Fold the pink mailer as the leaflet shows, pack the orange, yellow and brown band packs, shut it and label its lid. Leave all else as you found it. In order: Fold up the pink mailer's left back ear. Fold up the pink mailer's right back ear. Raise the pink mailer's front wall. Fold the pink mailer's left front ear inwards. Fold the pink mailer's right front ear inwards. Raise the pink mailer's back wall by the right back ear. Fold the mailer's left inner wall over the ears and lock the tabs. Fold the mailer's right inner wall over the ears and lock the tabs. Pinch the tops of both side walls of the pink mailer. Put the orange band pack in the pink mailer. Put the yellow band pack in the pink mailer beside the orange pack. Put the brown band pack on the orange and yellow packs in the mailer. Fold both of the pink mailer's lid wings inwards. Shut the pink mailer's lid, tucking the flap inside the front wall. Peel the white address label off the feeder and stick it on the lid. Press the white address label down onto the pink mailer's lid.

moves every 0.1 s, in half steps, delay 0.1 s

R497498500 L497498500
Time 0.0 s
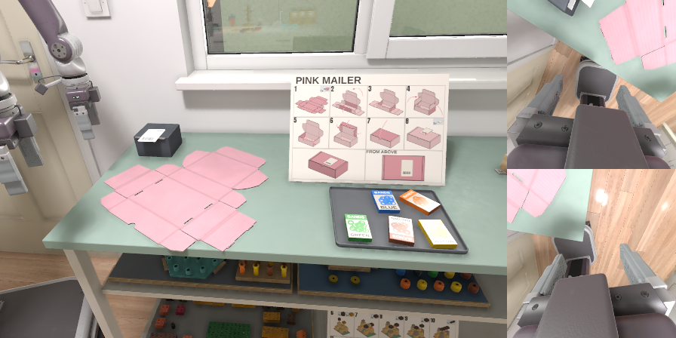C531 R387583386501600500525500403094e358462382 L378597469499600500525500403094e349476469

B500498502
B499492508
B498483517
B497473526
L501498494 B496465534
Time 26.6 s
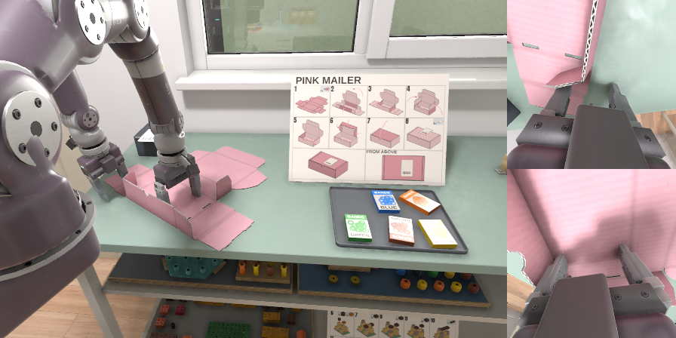C531 R448630422500600501562499579090e447511389 L401628434506599511438512422063e389503414

L539498466493500504500
L541498464493500504484
L537494470494500502500
L531494477494500502481
L527492488
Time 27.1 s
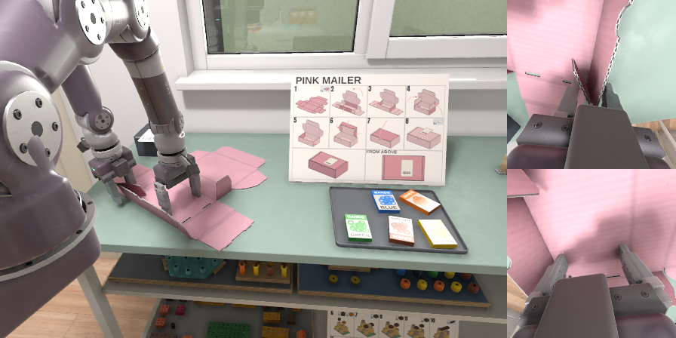C531 R448630422500600501562499579090e446511389 L410627426504600505439506421027e397502410

L523494497497502500490
L516496500498500501500
L508498501498500501513
L507496502
L507496505498500501540
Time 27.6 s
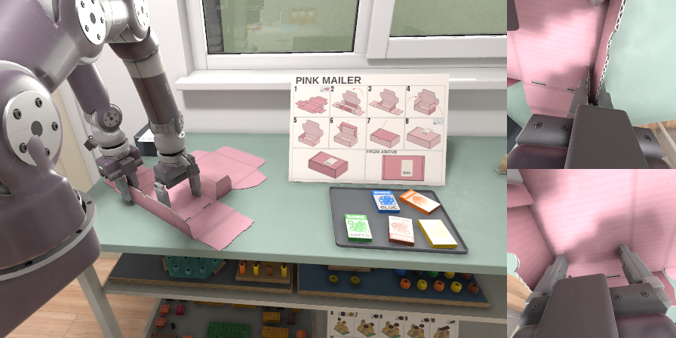C531 R448630422500600501561499579090e446511389 L414626426503600503438504422027e400502408

L513490515497500503500
L517484524497500503517
L513476523
L505468512498500501500
L495454507
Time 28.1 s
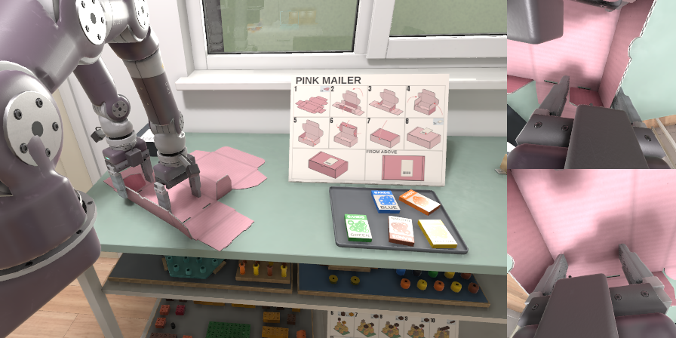C531 R448630422500600501561499579090e446511389 L417622430501600502438502421073e400500409

R500516497 L488448505498500501503
R503492495 L492458506498500501500
R508464491 L501476507498500501509
R514430489 L514486511498500501500
R516416479500500500477 L529492513498500501505
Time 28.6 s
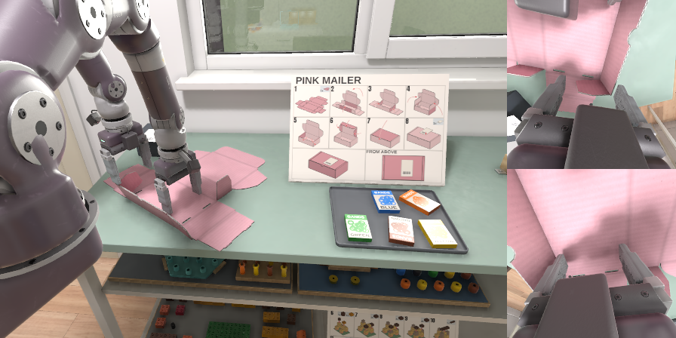C531 R449625421500600500561500579090e447508388 L417613432500600500438500422085e397492407

R519428464 L537496511500500500500
R522450451500500500474 L540500508
R519472441 L544506500
R512486433500502500489 L546512493
R500494425 L535518492
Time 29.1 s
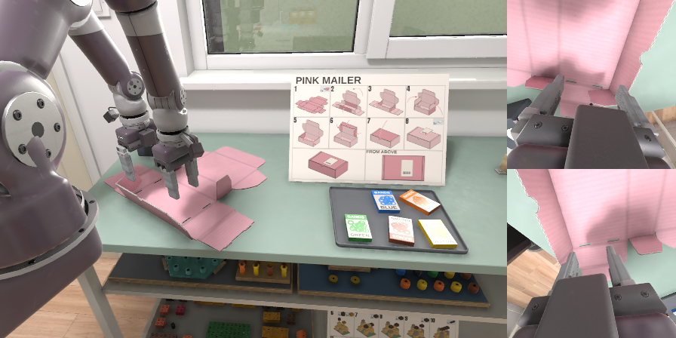C531 R454611410500600501562499579039e450491381 L427613434500600500438500422090e402495407

R488498419500500500488 L519524495
R480498416502500499500 L506538495
R477498415503500500489 L503550497
R479500427 L500552497
R483500441503500500494 L502548499
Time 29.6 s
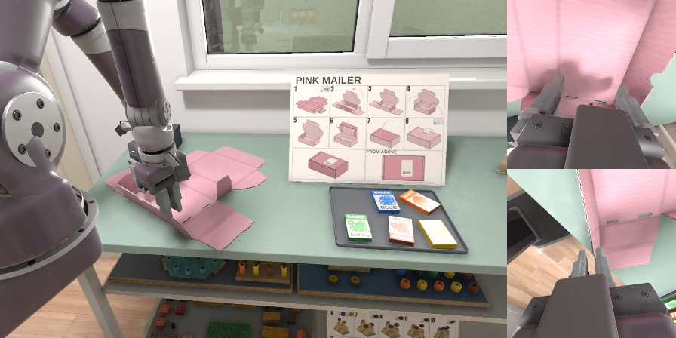C531 R450611389500600503562497578016e450485375 L431623433500600500438500422090e407503408

R490502459504500499500 L500536500
R498508476504500499500 L499526498
R504522489507500499500 L499518498
R505538496509500498500 L499516498
R507552502510500497500 L500516500
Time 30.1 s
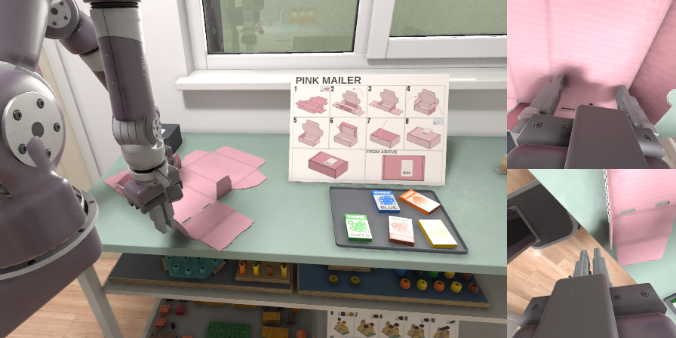C531 R450614381501600508562493578010e449486375 L431631433500600500438500422091e408511409

R507556505510498500500 L500520500
R505536503 L500522500
R503512503503500500500
hold
hold
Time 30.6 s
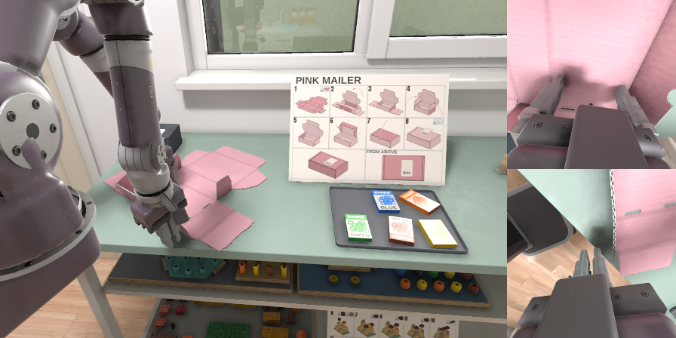C531 R451623382502599514561488578010e451497379 L431631433499600500438499422090e408512409

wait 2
R501500504
R502500506
Re500500518 Le518502519
Re500500518 Le531494532
Re497500513 Le524500527
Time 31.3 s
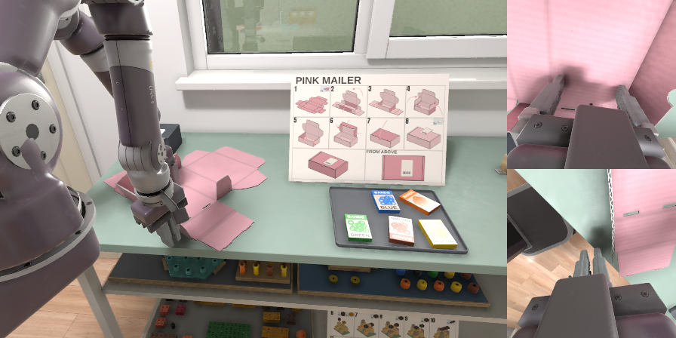C531 R451623382502599514561488578010e451497380 L431631433499600500438499422090e410511411

Re499500508 Le512514511
hold
hold
R513508515502500499506
R523518525502500499514
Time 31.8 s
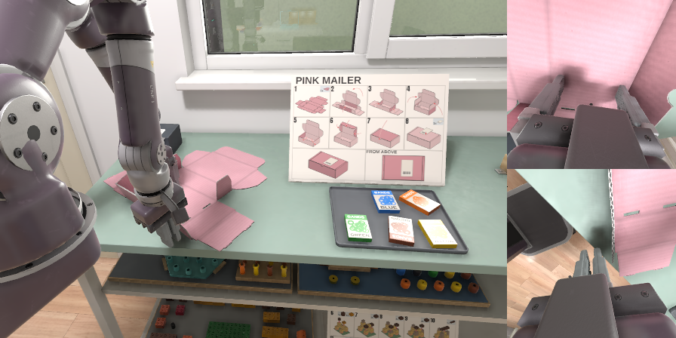C531 R451623382502599514561488578010e451497381 L431631433499600500438499422091e412509414

R526518528502500499500
R523514525502500499517
R519520523 L500520500
R516524523496502501515
R510522518493502501500
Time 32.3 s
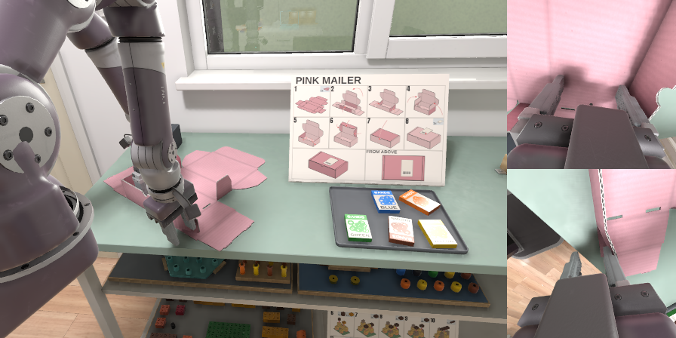C531 R456625389503598518561484578041e456499381 L431631433499600500438499422091e412509414

R502502524494502499508
R487498526496500501500
R477498526496500501500
R469500528494500502500
R462500529491500502487
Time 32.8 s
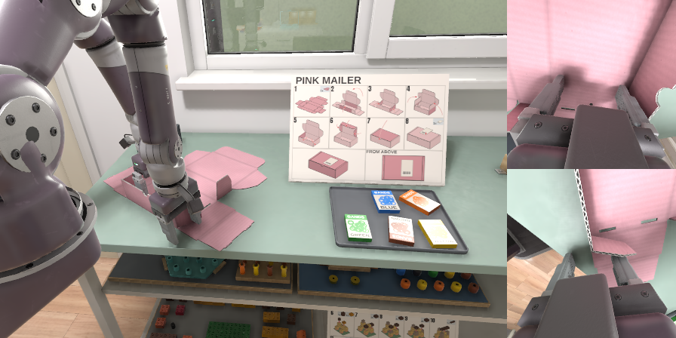C531 R455627395502599513562488578063e453501383 L431631433499600500438499422091e412509414

R459496529491500502500
R459494529493500504468
R470494527494500502500
R485494525496500501460
R494494521497500500478
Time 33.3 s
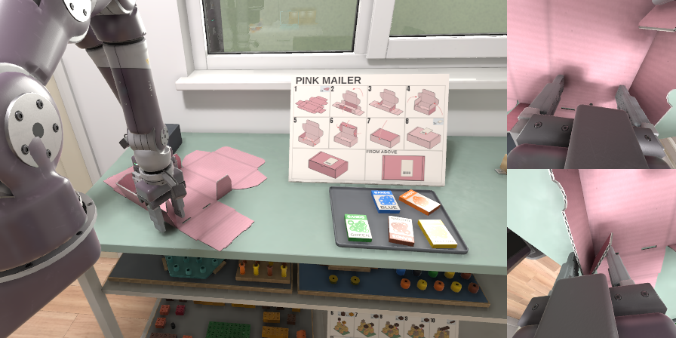C531 R445626402500600506562495578034e445501385 L431631433499600499438499422091e412509414

R498494517
R499496511
R501496507500500500530
R506494513
R514490520497500500540
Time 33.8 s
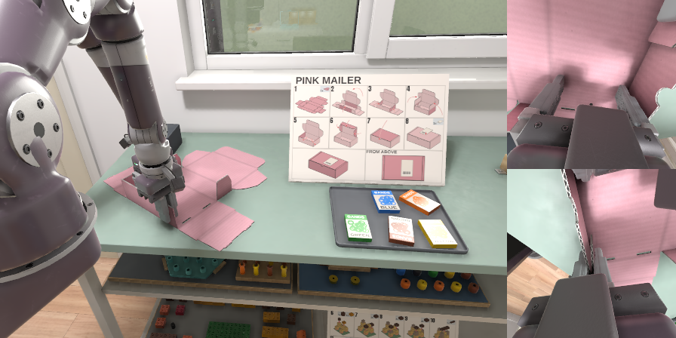C531 R444626404500600504562496578013e444501385 L431631433499600500438499422091e412509414

R517482524497498500540
R517476524498500501540
R512464508497500500533
R507454496497500500518
R507452489497500500500
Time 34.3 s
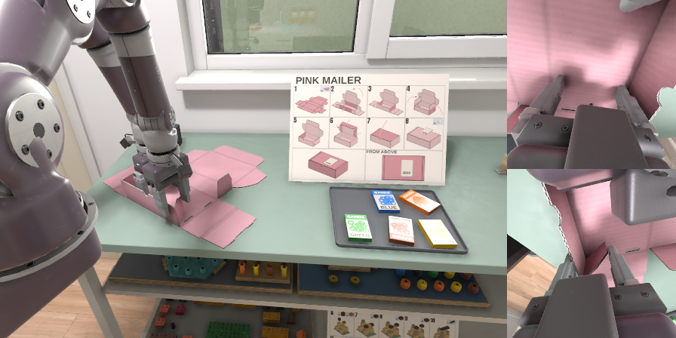C531 R447620409500600502562498579071e446497385 L432631433499600499438499421090e412509414

R510456490496500501505
R524470507
R541484528497500500505
R557494551497500500500
R568496564497500500504
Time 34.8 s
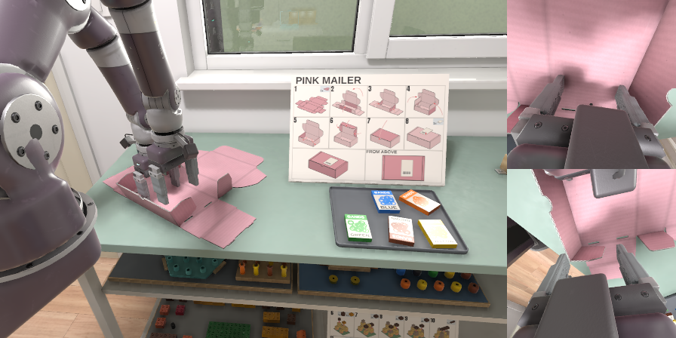C531 R453610410500600500562500579082e450490381 L432631433500600500438499421090e412509414

R565498560
R555498551498500501504
R544500541
R539502535499500498504
R533504530
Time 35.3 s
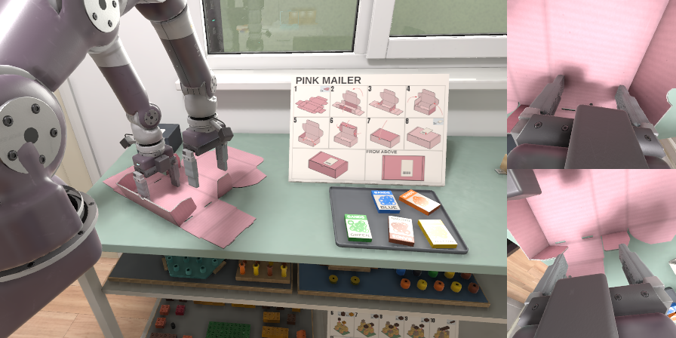C531 R468610424499600497562503579090e460498384 L432631433500600500438499421090e412509414

R526504525500502500500
R514504514
R505502503500500500500
hold
hold
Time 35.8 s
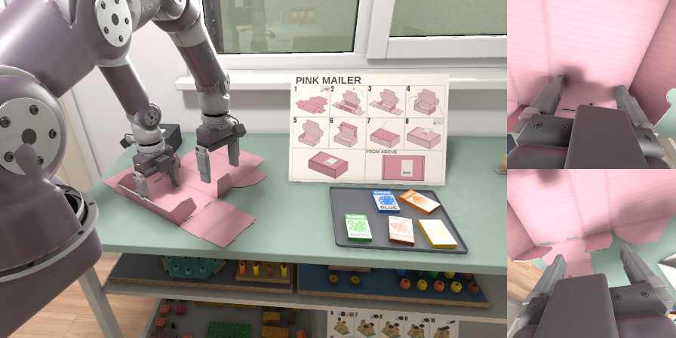C531 R474611430499600496562504578094e463503385 L432631433499600500438499421090e412509414

hold
hold
R497500500
hold
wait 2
R502526506498498501500
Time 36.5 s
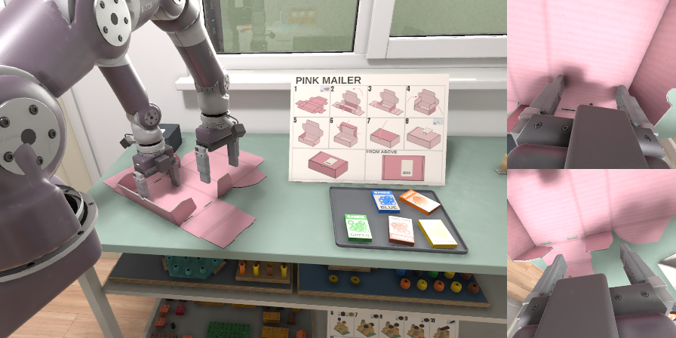C531 R474611429499600496562503578094e462503385 L432631433499600500438499421090e412509414

R505552512
R506556511498498504500
R504544507498496504500
R500526503
R497512500501498502500
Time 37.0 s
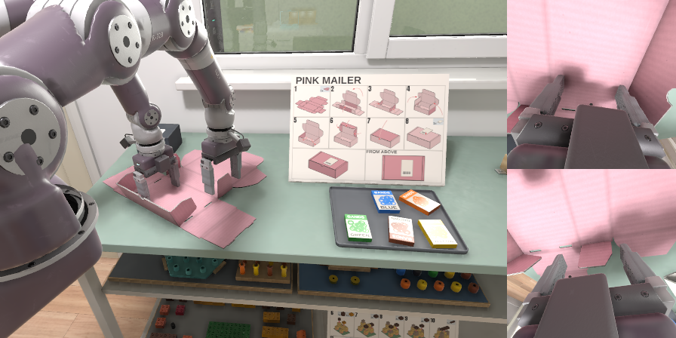C531 R475622432497600494560507580094e464515388 L432631433499600500438499421090e412509414

R494504492
R493500488
R490498488
R492496491
R495494494
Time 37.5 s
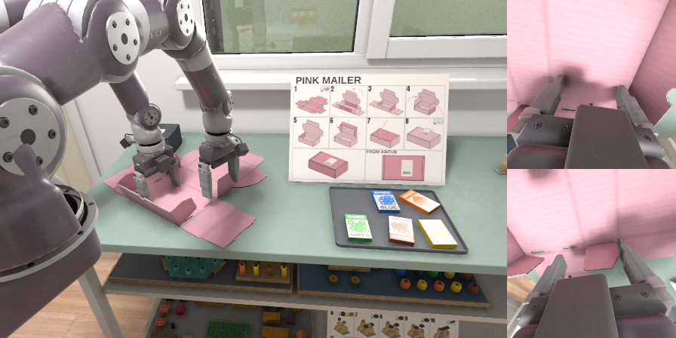C531 R473623429496600495559507580094e463514388 L432631433499600500438499421090e412509414

R495490494
R492486491498500501500
R491482489497500503500
R489482483493500504500
R485480479493500504500
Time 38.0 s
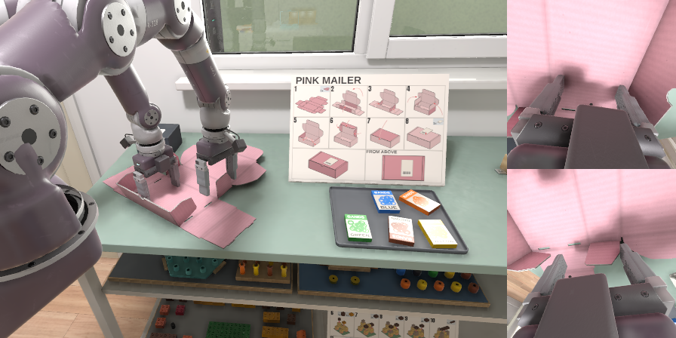C531 R472619428495600495560507580094e463510387 L432631433499600499438499421090e412509414

R481480474491500505500
R479480471488500507500
R479482471488500510500
R477486469486500511500
R476494468486500509500
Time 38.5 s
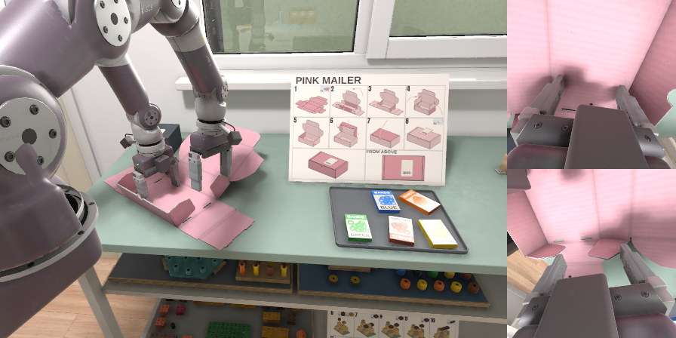C531 R468613423491599489559515579094e462504386 L432631433499600499438499422090e412509414

R474500465488500507500
R474506462
R474512462
R475520463
R476526465494500502500
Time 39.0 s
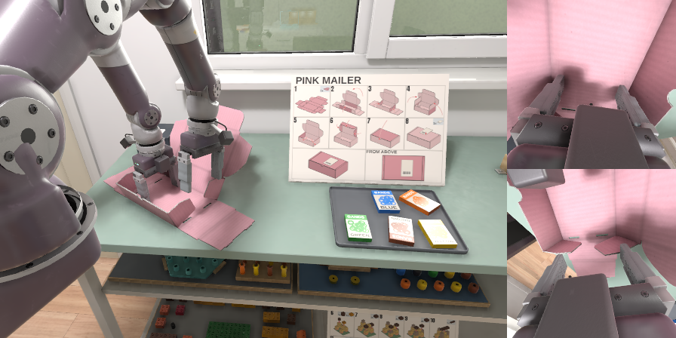C531 R463611417489598486559518579094e460499384 L432631433499600499438499422090e412509414

R482530471497500500500
R488534479502498499500
R495534484503498497500
R497532490502500496491
R501532494500500497500
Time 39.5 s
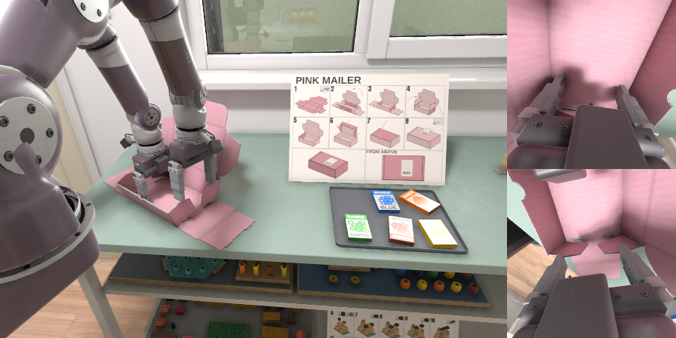C531 R460613413496600495559507580091e457495383 L432631433500600500438499422090e412510414

R504528502500500500493
R505528506498500501500
R505526509498500501500 L496516498502498499497
R502528509498500501497 L495496497
R499532506496498501495 L496468498502496499497
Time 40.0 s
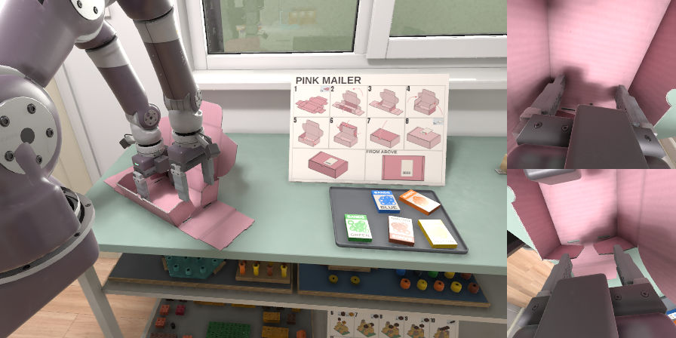C531 R461614414500600501560499580068e456495383 L431631433500600500438499422087e412509414

R497532503 L497434503502494499500
R496532501494498505505 L493416504500494500488
R496532498 L483428504500486500500
R498532494492500506505 L471448508500476500483
R498532491 L456464515498468501500
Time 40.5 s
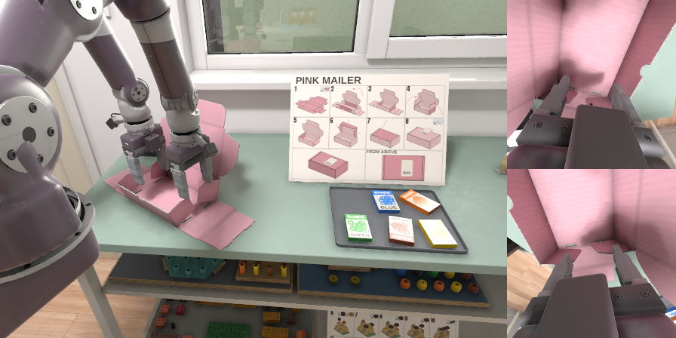C531 R460614417502600503560496580072e454495383 L428614433501600501445501416059e408495411

R497532487 L447474523498464501492
L444488530498462501500
L448498535498462501492
L452502536500462500500
L451502538500462500491
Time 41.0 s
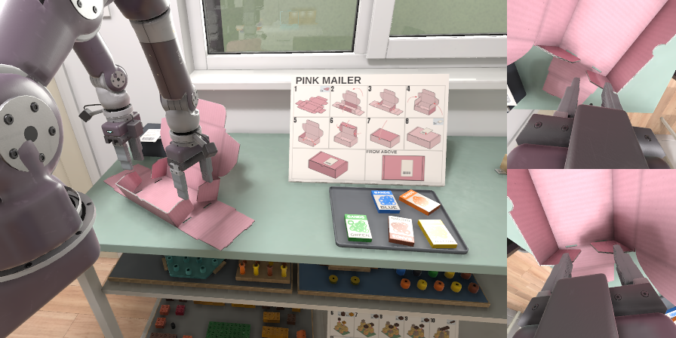C531 R460614417501600503560497580072e454495383 L414610440501600500476500403040e398489415

L451502538500462500500
L451502538498462501492
L452502536500462503500
L455502534501462502493
L460504533500462500500
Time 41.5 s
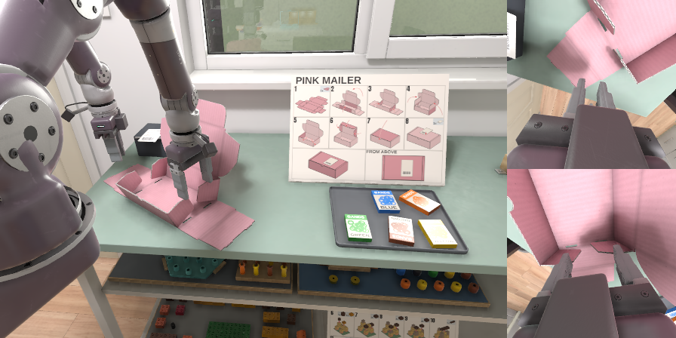C531 R460614417501600503560497580072e454495383 L401610450500600500512500401016e388490422

L466506531500462500495
L470510533501462502500
L475514533501462502497
L479518535500462500500
L482522535500460500494
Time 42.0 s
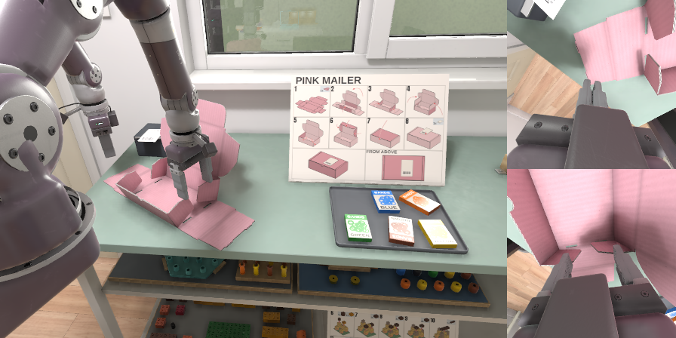C531 R460614417501600503560497580072e454495383 L392613458501600500546500411006e381493426

L485524535500460500500
R500532487491500505500 L490524532500464500500
L496516521501478502500
hold
hold
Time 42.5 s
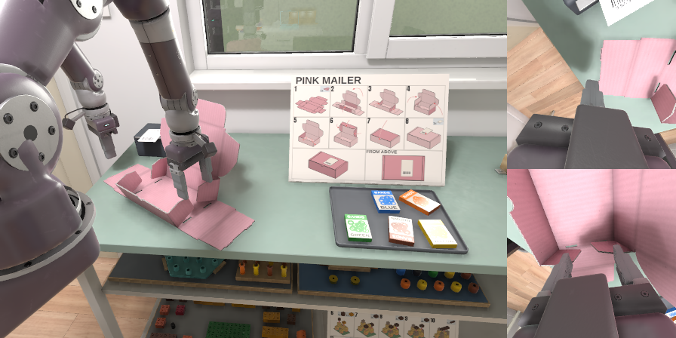C531 R459614417502600503559497580072e454495383 L389618466500600500569500428000e378501430

L503498500
hold
hold
L504500502
L505502503
hold
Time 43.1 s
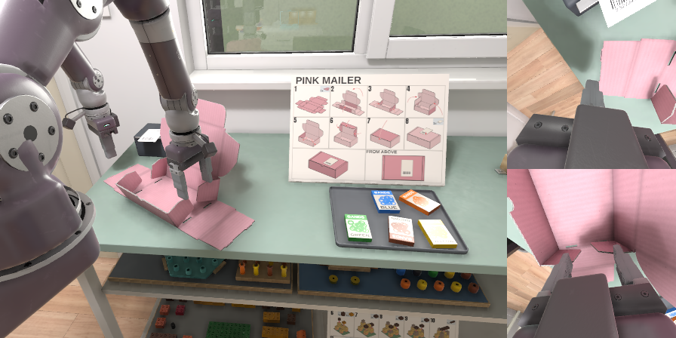C531 R459614417502600503559497580072e454495383 L389618466500600500569500428000e378501430

hold
hold
R501524486482502512503
R500516484474504519506
R500512484471506521500
R500512482472504520506
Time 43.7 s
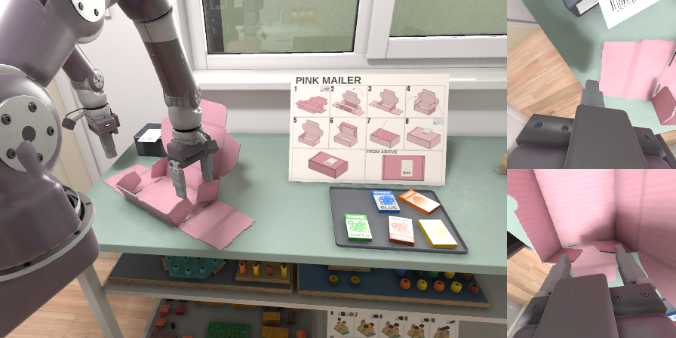C531 R459613416497600497560504580078e456496383 L389618466500600500569500428000e379501430

R497514477477504516500
R493520472483502511505
R491520474488502507500
R493522475
R496520480
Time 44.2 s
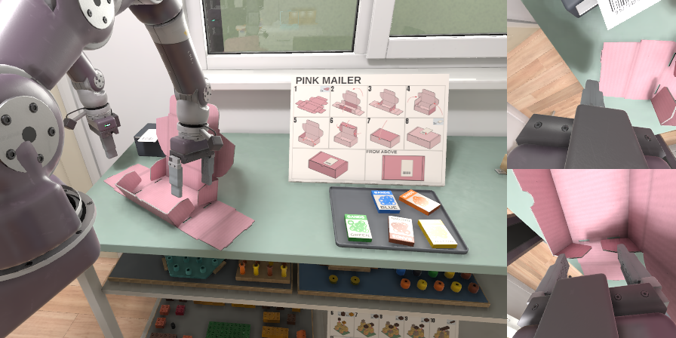C531 R458612413488598485560519578086e458498384 L389618466500600500569500428000e379501430

R497520484497502503500
R500520490502502499500
R502520493506500495492
R505522496508500491500
R504516499509502492492
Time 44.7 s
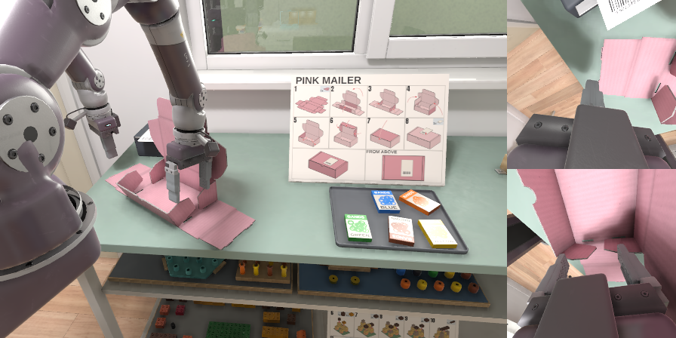C531 R457614411491599488561515578077e457497384 L389618466500600500569500427000e379501430

R506516501506502495500
R504516499505500496492
R504518502506500495500
R504516502506500495500
R501518502
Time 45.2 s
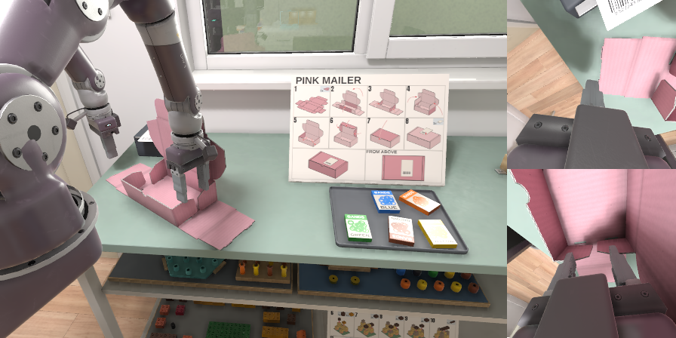C531 R459615413497600496562505578059e455496383 L389618466500600500569500427000e379501430

R500520500502500499500
R498522501
R497522500500498500503
R496522498
R496522495
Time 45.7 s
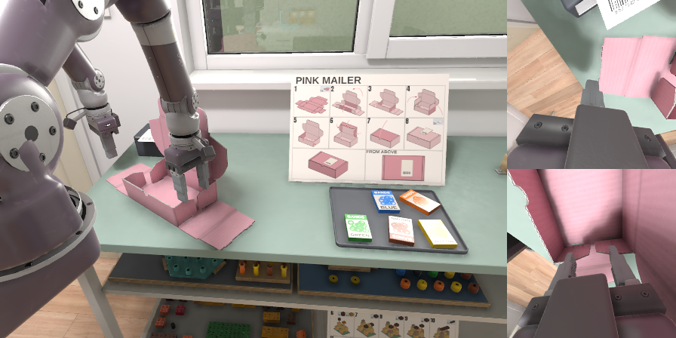C531 R459615414500600499562501578058e454496383 L389618466500600500569500427000e379501430

hold
R498522494
hold
hold
hold
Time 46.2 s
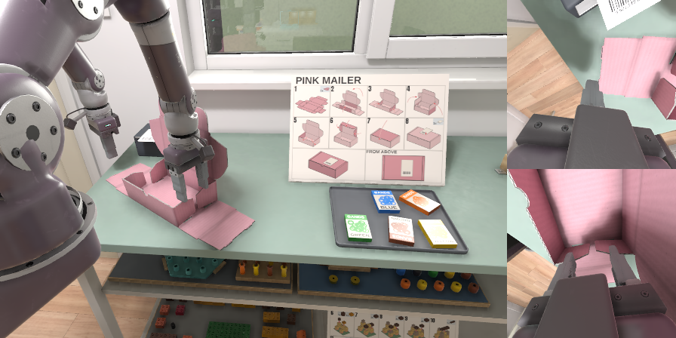C531 R458615414500600499562501579059e454496383 L389618466500600500569500428000e379501430

hold
L508524509500492500500
L514550517500484500500
L511554514500482500500
L508542509500486500500
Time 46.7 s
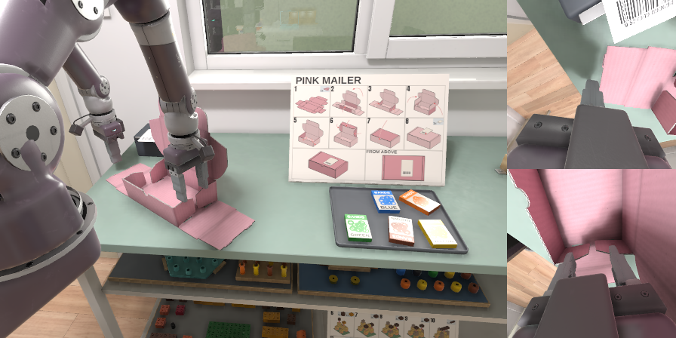C531 R458615414500600499562501579059e454496383 L391625468500600500574500433000e380507432

L505530503502492499500
L503522500502496499500
L503514497
L506510495
L512504490
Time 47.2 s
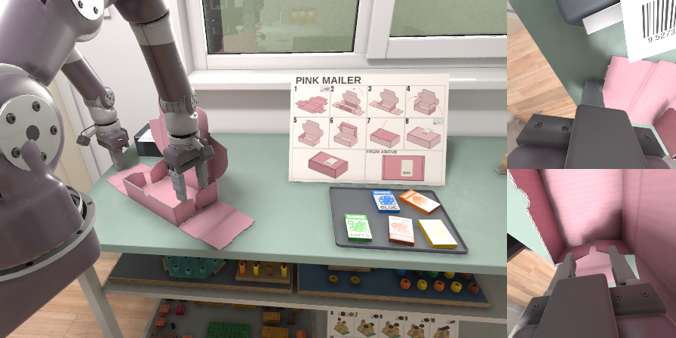C531 R458615414500600499562501579059e454496383 L391632469500600500578500437000e380515433

L519504485
L517500486499500498500
L512496490496500495500
L508488494495500494500
L506480492492500491500
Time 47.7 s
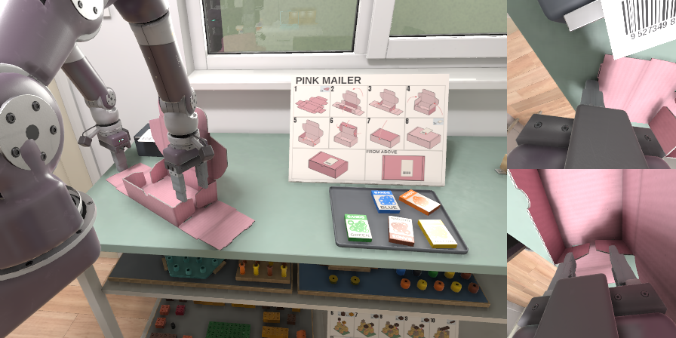C531 R458615414500600499562501579059e454496383 L393631467502600499578498437000e381514433

L510474490488500489500
L511472488487500487500
L515472487487500485500
L520474484487500485500
L526478478487500485500
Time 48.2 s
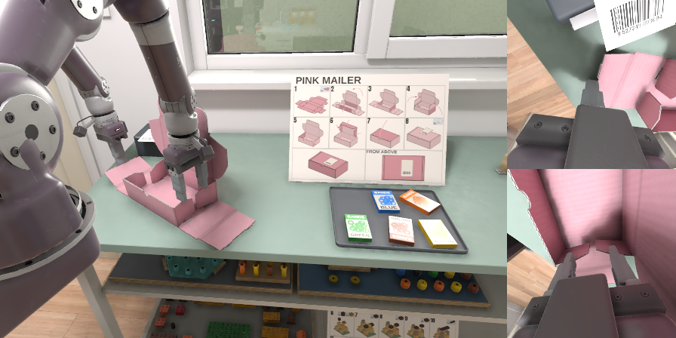C531 R458615414500600499562501579059e454496383 L395624466513599490577484438000e378510433

L531484472487500485500
L536492468489500486500
L541500464488500489500
L539508468492500491500
L531516475495500494500
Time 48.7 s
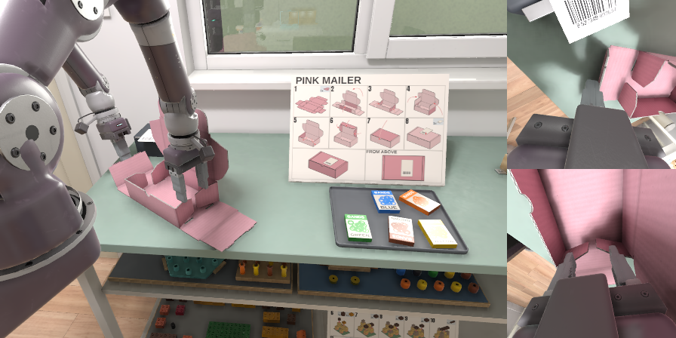C531 R458615414500600499562501579059e454496383 L403621460523595481574470440000e378509432

L515526487501500502500
L502534499509500511500
L493538504515500519500
L492530506518500522510
L497504503515500519507
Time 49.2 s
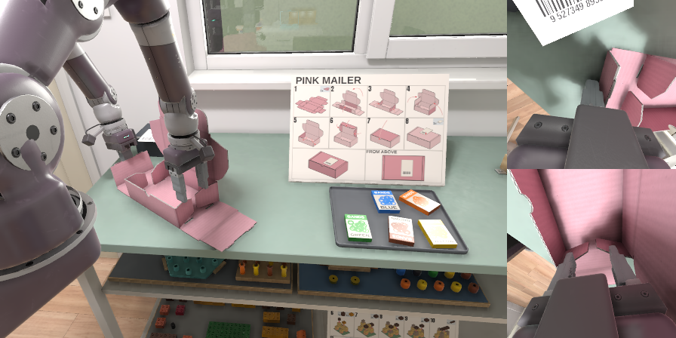C531 R458615414500600499562501579059e454496383 L405629458516598487576480438000e383512432

L503482500510500512515
L505466496
L506462495503500503526
L509462492
L514464489503500503506
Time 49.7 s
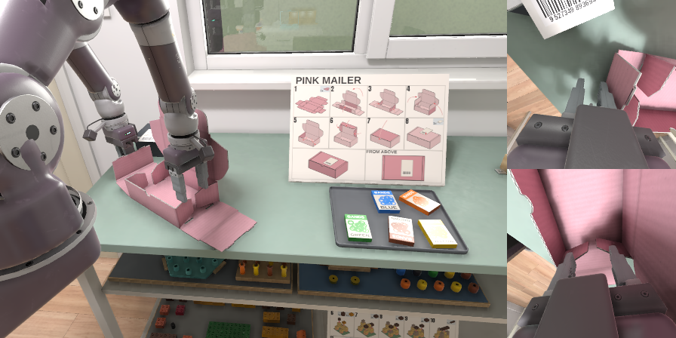C531 R458615414500600499562501579059e454496383 L405623458508599494577490437025e386506429

L519466485504500505500
L523470481505500506500
L528472477506500508500
L531474475508500509500
L531480475506500511500
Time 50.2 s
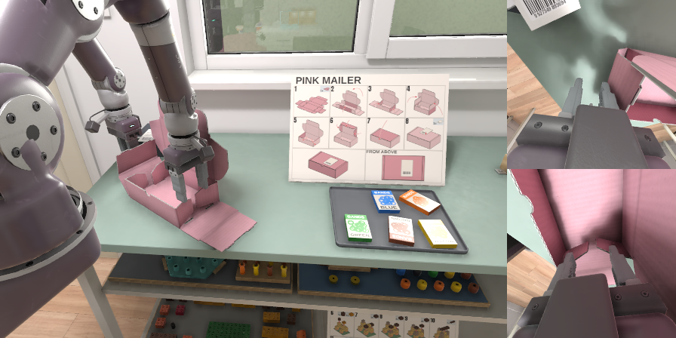C531 R458615414500600499562501579059e454496383 L410615454503600499577497437031e391498424

L531486477505500509500
L526492481505500506500
L520498486505500506500
L511506491
L508514494501500502500
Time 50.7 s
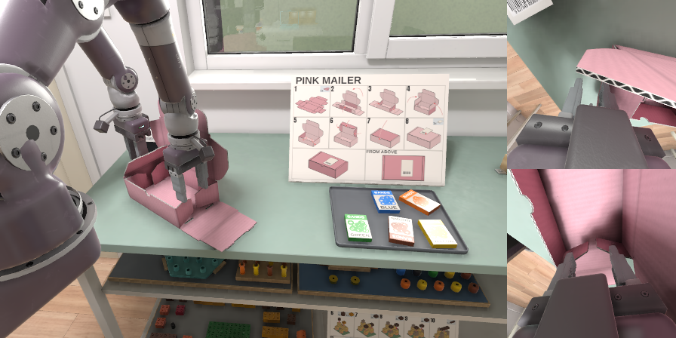C531 R458615414500600500562501579059e454496383 L416612449495600504577506437031e399494418

L506522495
L506528495
L503528497501498502500
L502528499
hold
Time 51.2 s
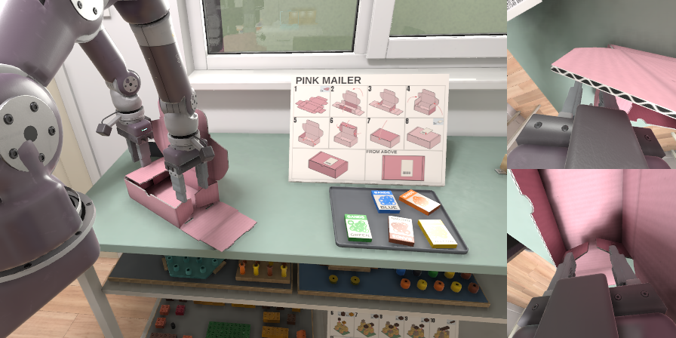C531 R458615414499600500562500579060e454496384 L418614447496600504577506437031e400495418

hold
hold
hold
hold
hold
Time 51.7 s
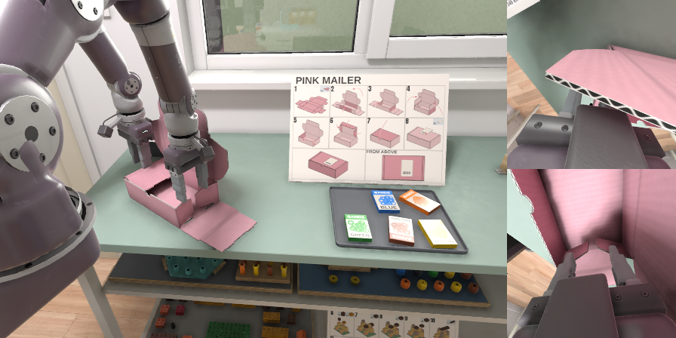C531 R458615414499600500562501579059e454496383 L418615448496600504577506437031e401496418

hold
R502522490 L501518494495500494497
L505518488487502485493
R502524490 L504516486484502480500
R505524491 L503516487481502480500
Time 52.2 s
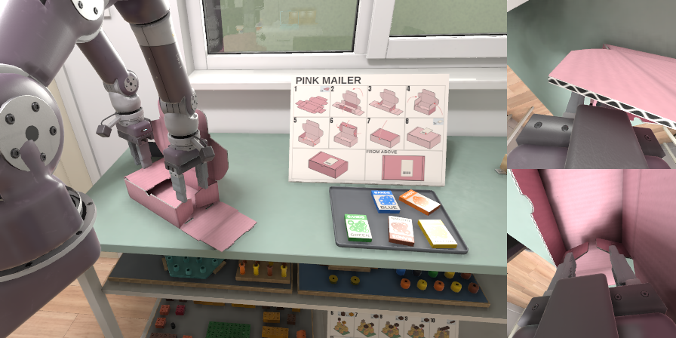C531 R458615414499600500562501579059e454496383 L419615447504600498577496436024e399496419

L503516487479500478497
L506516485479500478503
L510516484486502483500
L515516480492502491510
L519522479502500506500
